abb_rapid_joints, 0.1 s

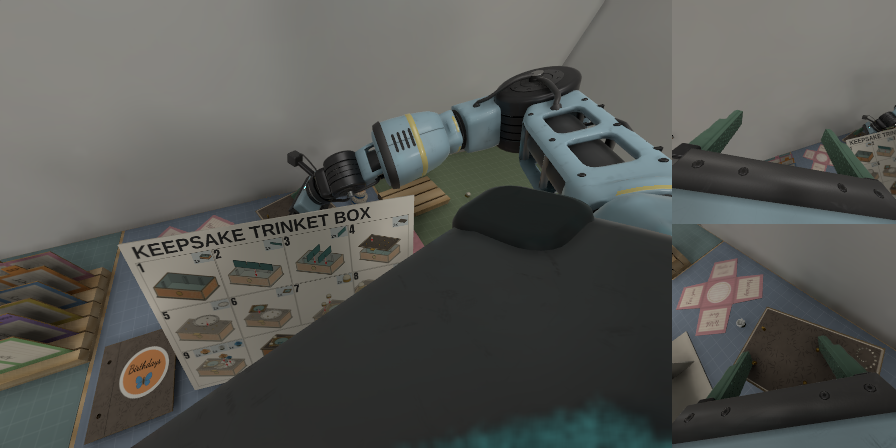R joints 112 50 -113 110 -132 30 45, 557 -167 70, 53 43 -73, 63 -78 0, 92. L joints 49 64 55 123 -77 85 -16, 338 432 551, 87 -48 -7, -47 -79 -39, 110. Torso joints 433. Base. Head -34 53. Camera 161 -42 534, 50 -34 -80, -56 -83 0
T_ROB_R: MoveAbsJ [111.7,50.5,-113.3,110.1,-131.7,30.4,45.1], vmax, fine, tool0;
T_ROB_R: g_MoveTo 91.7;
T_ROB_L: MoveAbsJ [48.7,63.6,54.7,123.0,-76.7,84.8,-15.9], vmax, fine, tool0;
T_ROB_L: g_MoveTo 110.0;
Set_torso [433.4];
Set_base [0.0,0.0,0.0];
Set_head [-34.3,52.7];

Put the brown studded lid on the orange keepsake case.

T_ROB_R: MoveAbsJ [115.1,51.2,-112.5,113.0,-129.5,34.0,46.4], vmax, fine, tool0;
T_ROB_R: g_MoveTo 88.8;
T_ROB_L: MoveAbsJ [48.9,63.8,54.7,122.9,-76.6,84.8,-15.8], vmax, fine, tool0;
Set_torso [432.4];
Set_base [0.0,-0.1,0.0];
Set_head [-34.2,52.7];
